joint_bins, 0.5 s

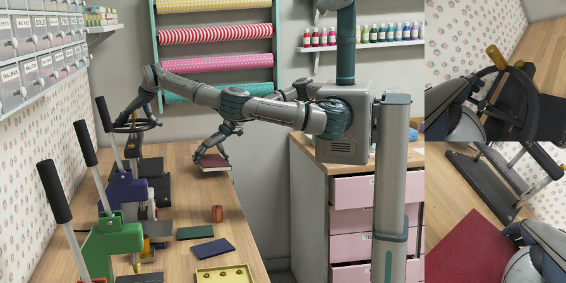R joints 89 50 77 97 -94 -41 23, 612 -118 908, 11 0 -99, 76 65 8, 93, tips 15 -23 117, 21 114 113, 4 114 118, -12 115 114, -28 104 96. L joints 103 20 91 39 -68 -82 38, 755 166 1128, -6 -6 -100, -99 10 5, 93, tips 14 36 105, 21 -130 99, 4 -132 103, -13 -133 100, -32 -124 76. Torso joints 832. Camera -135 1546 1515, 39 -88 -27, -92 -39 -6

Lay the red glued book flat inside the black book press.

115 68 135 108 55 108 236 255 128 133 129 128 125 129 128 126 128 128 129 127 128 128 128 127 130 127 131 127 130 129 255 128 128 128 128 128 128 128 128 128 128 128 128 128 128 128 131
